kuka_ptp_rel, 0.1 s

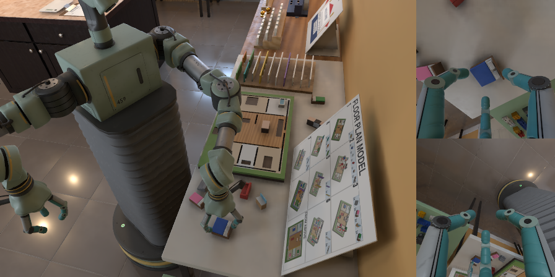R joints 92 94 -79 133 -124 123 57, 278 -432 209, 0 1 -100, -51 86 0, 43, tips 0 -29 147, 26 15 147, -26 15 147. L joints 84 -3 -99 56 -118 95 53, 569 -58 60, 0 0 -100, 93 38 0, 69, tips 0 43 147, 37 -21 147, -37 -22 147. Torso joints 388. Base. Camera 941 -398 928, -54 47 -70, 71 70 -8

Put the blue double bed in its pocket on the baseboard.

R: PTP_REL {A1 -0.03, A2 0.07, A3 -0.04, A4 -0.08, A5 0.02, A6 -0.09, A7 -0.11}
R: GRIP(43.9)
L: PTP_REL {A1 -0.06, A2 -0.08, A3 -0.04, A4 -0.22, A5 0.00, A6 -0.03, A7 -0.11}
